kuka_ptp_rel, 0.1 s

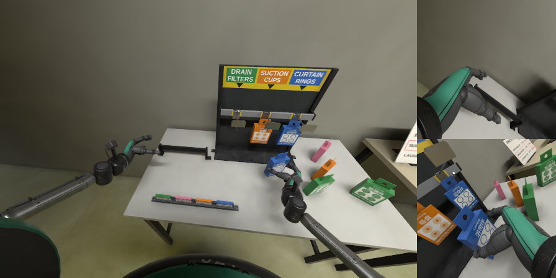R joints -7 42 -30 104 133 47 -10, 493 -278 118, 86 35 -38, 38 -93 0, 80, tips 15 -4 125, 24 91 126, 6 91 125, -10 41 57, -22 41 52. L joints -7 65 -21 104 138 12 -1, 509 309 189, 60 -71 -38, -76 -65 1, 96, tips 15 12 123, 24 -105 125, 6 -107 125, -10 -40 66, -21 -39 59. Torso joints 408. Base. Head 6 43. Camera 86 8 653, 72 7 -69, 10 -100 0

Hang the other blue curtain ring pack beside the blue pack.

R: PTP_REL {A1 0.79, A2 -1.01, A3 1.33, A4 1.51, A5 1.87, A6 4.64, A7 -2.38}
R: GRIP(65.6)
